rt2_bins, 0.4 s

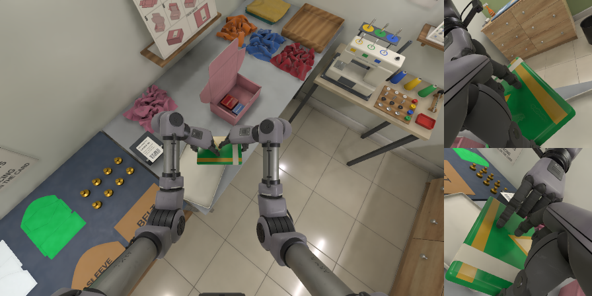R 492 -42 951, -1 25 -97, 15 96 24, 59, tips 15 -4 124, 25 96 125, 5 44 74, -11 40 66, -27 38 60. L 475 62 948, -3 -18 -98, 16 97 -18, 58, tips 15 4 124, 25 -96 126, 5 -44 74, -11 -40 66, -27 -38 60. Base. Head 0 69. Camera 216 0 1654, 36 0 -93, 0 -100 0

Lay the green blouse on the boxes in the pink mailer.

0 128 128 128 128 128 128 138 128 128 128 128 128 128 128 128 128 128 128 128 128 128 128 128 128 128 128 128 128 140 128 128 128 128 128 128 128 128 128 128 128 128 128 128 128 133 115 132 128 128
